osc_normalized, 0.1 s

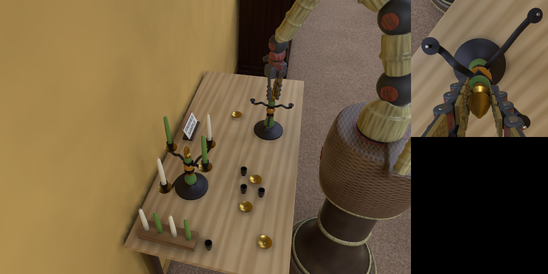R 471 -256 232, -1 1 -100, 66 75 0, 26. Base. Camera 301 999 1177, 28 -66 -70, -94 -35 -5

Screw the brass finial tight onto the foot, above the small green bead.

[0.000, 0.000, 0.000, -0.003, -0.006, -0.153, 1.00, 0.000, 0.000, 0.000]
